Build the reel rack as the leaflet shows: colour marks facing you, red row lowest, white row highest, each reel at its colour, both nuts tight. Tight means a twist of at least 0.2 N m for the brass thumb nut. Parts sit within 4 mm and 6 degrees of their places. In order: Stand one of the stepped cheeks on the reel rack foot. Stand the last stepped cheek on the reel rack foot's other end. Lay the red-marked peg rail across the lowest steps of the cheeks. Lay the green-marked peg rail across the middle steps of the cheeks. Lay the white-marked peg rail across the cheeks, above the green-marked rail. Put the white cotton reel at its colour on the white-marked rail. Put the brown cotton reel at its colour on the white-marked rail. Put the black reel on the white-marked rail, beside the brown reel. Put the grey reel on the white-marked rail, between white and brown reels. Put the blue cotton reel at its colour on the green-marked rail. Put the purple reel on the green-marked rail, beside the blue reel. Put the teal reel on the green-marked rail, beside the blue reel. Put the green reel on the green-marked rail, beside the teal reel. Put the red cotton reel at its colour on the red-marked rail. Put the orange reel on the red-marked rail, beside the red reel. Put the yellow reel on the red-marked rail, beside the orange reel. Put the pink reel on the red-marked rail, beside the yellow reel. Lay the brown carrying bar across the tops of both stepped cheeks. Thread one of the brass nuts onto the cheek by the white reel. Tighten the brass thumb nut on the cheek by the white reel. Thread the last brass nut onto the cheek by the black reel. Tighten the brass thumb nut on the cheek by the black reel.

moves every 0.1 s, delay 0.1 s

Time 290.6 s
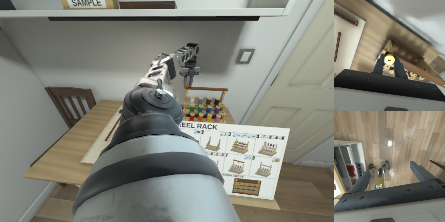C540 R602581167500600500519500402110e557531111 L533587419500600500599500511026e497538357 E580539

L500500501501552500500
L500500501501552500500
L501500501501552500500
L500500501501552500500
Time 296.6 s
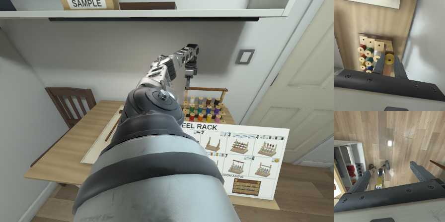C540 R602581167500600500519500402110e557532111 L533588419500600500528500596025e497540357 E580539

L500500501501552500500
L500500500501552500500
L500500501501552500500
L500500501501552500500
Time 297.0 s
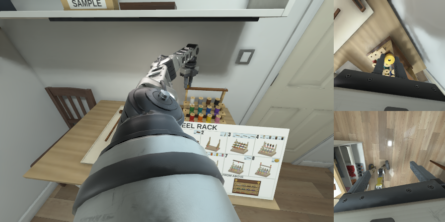C540 R602581167500600500519500402110e557532111 L533588419500600500588500548025e497540357 E580539

L500500501501552500500
L500500501500552500500
L500500501500552501500
L500500500501552501500
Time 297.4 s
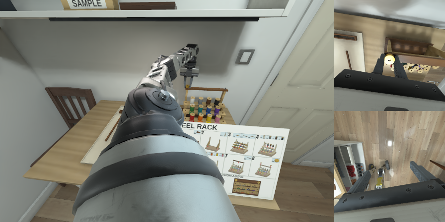C540 R602581167500600500519500402110e557532111 L533588419501600500596499472025e497540357 E580539

L500500500501552500500
L500500501501552500500e498497501
L500500501501552500500
L500500501501552500500
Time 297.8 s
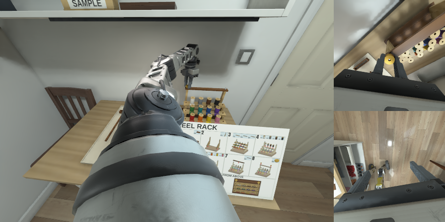C540 R602581167500600500519500402110e557532111 L533588419501600500548500412025e497539357 E580539

L501500501501552501500
L501500501501553501500
L501500500501553500500
L502500500501553500500
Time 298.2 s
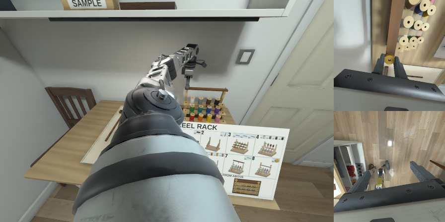C540 R602581167500600500519500402110e557532111 L533588419500600500464500407025e497539357 E580539

L502500500501553500500
L501500501500554500500
L500500501500553500500
L501500500500553500500
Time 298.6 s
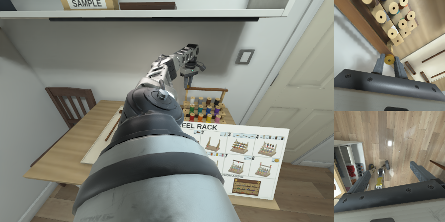C540 R602581167500600500519500402110e557532111 L533588419500600500413500451026e498539357 E580539

L500500500501550500500
L501500500500531499500
L501500500500513499500
L501500500500504500500
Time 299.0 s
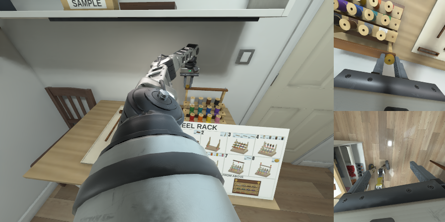C540 R602581167500600500519500402110e557532111 L533588419500600500400500504026e497539357 E580539

hold
hold
L500500500500478500510
L500500500500455500500e499497501
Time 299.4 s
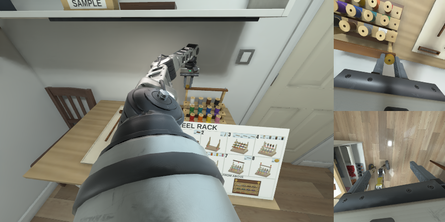C540 R602581167500600500519500402110e557532111 L533588419500600500400500502028e497539357 E580539

L500501500500445500500
L499500501500445500500
L499500500499445500500
L500500500500445500500
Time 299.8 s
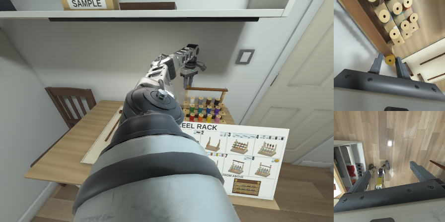C540 R602581167500600500519500402110e557532111 L533588419500600500430500429036e497539357 E580539

L500500500500445500500
L500500500500449500500
L500500500500469500500
L500500500500489500500
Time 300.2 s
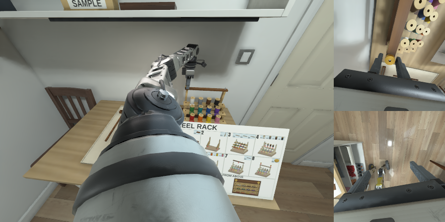C540 R602581167500600500519500402110e557532111 L533588419500600500498500400036e497539357 E580539

L500500500
hold
L500500500500504500464
L500500500500520500500
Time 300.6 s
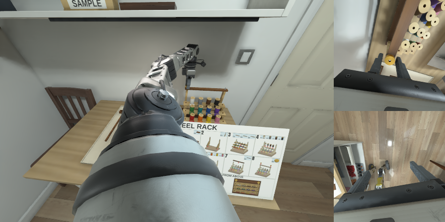C540 R602581167500600500519500402110e557532111 L533588419500600500501500400026e497539357 E580539

L500500500500537500500
L500500500500546500500
L500500500500548500500
L500500500500548500500
